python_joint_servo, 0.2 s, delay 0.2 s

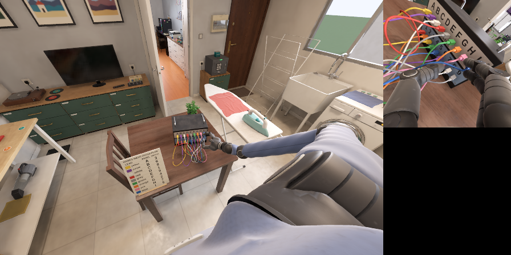R joints 8 72 -59 100 25 -9 125, 703 -537 877, 89 18 -41, 38 -80 46, 44, tips 0 -18 177, 15 47 178, -15 50 177. Torso joints 917. Base. Camera 123 -55 1737, 61 -39 -69, -54 -84 0
arm.servo_j([0.147, 1.257, -1.032, 1.749, 0.434, -0.160, 2.184])
arm.gripper.move(0.044)
arm.move_thumb(0.000, -0.018, 0.177)
arm.move_index(0.015, 0.047, 0.178)
arm.move_middle(-0.015, 0.050, 0.177)
torso.move(0.917)
base.move(0.000, 0.000, 0.000)

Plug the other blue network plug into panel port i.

arm.servo_j([0.121, 1.290, -1.033, 1.772, 0.460, -0.149, 2.189])
arm.move_index(0.015, 0.046, 0.178)
arm.move_middle(-0.015, 0.049, 0.179)
